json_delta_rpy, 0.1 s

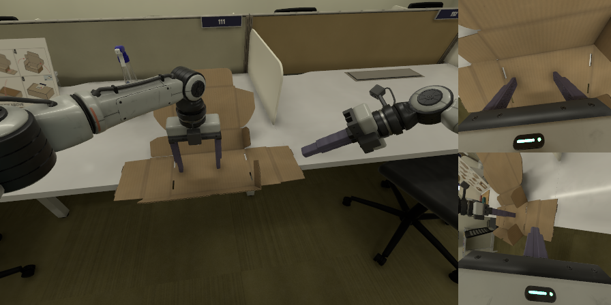R 522 -274 834, 26 71 -66, 0 -68 -73, 0. L 572 24 765, 1 0 -100, 1 -100 0, 99. Base. Camera 149 -11 1225, 71 -9 -70, -13 -99 0

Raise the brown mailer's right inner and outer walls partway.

{"right": {"position": {"x": -2.5, "y": -9.4, "z": -20.2}, "rotation": {"roll": 0.6, "pitch": -0.7, "yaw": -0.8}}}
